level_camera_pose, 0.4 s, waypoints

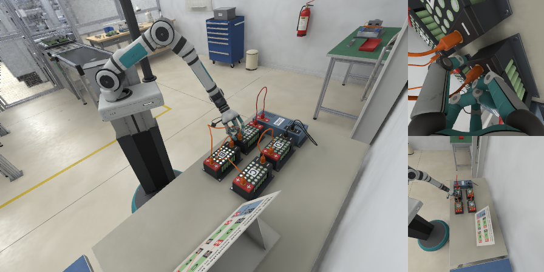R 117 697 829, 43 73 -53, 70 11 71, 33, tips 0 -42 151, -14 5 113, 7 15 146, -9 12 146, 21 7 89. Base. Camera 805, -7 64 77, 99 12 0
R529674457543573447570511571033t500500500i500500500m500500500r500500500l500500500 B500500500

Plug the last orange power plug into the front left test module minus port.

R529674457543574447570510571025t500508496i495502491m501499500l499500505
